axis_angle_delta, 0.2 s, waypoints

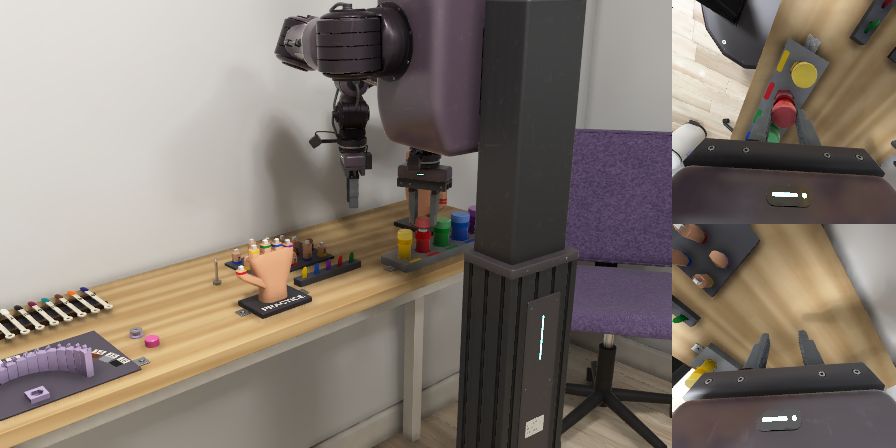R 479 -69 856, 0 0 -100, 88 -48 0, 41. L 277 -118 852, -1 0 -100, 88 48 0, 34. Base. Camera -920 921 1364, 79 -53 -31, -56 -83 -1

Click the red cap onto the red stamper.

right position: 0.0 0.0 0.0; rotation: -0.99 0.14 -0.03 0.1
left position: 0.1 0.0 -1.2; rotation: -0.98 -0.01 -0.21 0.1; gripper: 2.4
base: 0.0 0.0 0.0
